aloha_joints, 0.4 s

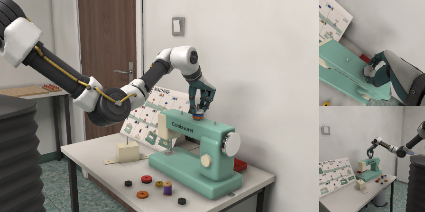R joints 35 29 82 21 -81 11, 580 -453 275, 1 2 -100, 96 -28 0, 34, tips 14 20 124, 24 70 125, 6 69 125, -10 43 56, -22 42 51. Torso joints 400. Base. Camera -429 -879 559, 84 49 -24, 51 -86 1
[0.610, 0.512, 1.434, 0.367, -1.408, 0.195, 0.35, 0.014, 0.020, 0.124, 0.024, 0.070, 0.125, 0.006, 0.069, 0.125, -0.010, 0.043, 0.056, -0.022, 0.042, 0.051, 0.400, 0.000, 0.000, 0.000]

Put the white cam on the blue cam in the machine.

[0.603, 0.512, 1.428, 0.367, -1.396, 0.194, 0.20, 0.016, 0.031, 0.122, 0.023, 0.063, 0.124, 0.006, 0.064, 0.124, -0.010, 0.043, 0.055, -0.021, 0.041, 0.052, 0.400, 0.000, 0.000, 0.000]
